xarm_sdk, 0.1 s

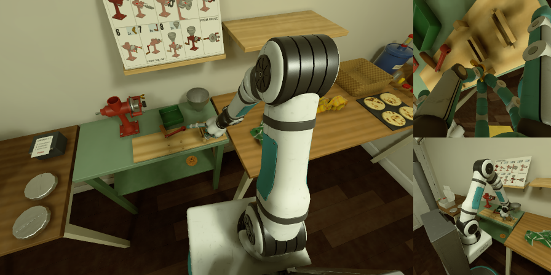R 560 81 73, 37 35 -86, -91 -3 -41, 6, tips 0 -10 146, 101 -32 140, 7 9 146, -7 9 146, -102 -33 138. Base. Head -9 54. Camera 14 175 789, 58 -10 -81, -16 -99 0
arm.set_servo_cartesian([560.4, 80.5, 72.8, -154.7, 17.9, -79.9])
arm.set_gripper_position(34)
arm.move_thumb(0.0, -10.2, 145.7)
arm.move_index(100.5, -32.5, 139.6)
arm.move_middle(7.1, 9.1, 145.8)
arm.move_ring(-7.0, 9.2, 145.6)
arm.move_little(-102.1, -33.1, 138.2)
base.move(0.0, 0.0, 0.0)
head.move(-9.3, 53.9)

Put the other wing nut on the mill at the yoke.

arm.set_servo_cartesian([573.0, 110.2, 87.2, -155.7, 26.5, -82.3])
arm.set_gripper_position(0)
arm.move_thumb(0.0, -0.6, 140.1)
arm.move_index(99.5, -32.5, 139.6)
arm.move_middle(1.6, 2.0, 140.8)
arm.move_ring(-1.6, 2.2, 140.9)
arm.move_little(-96.1, -31.1, 142.2)
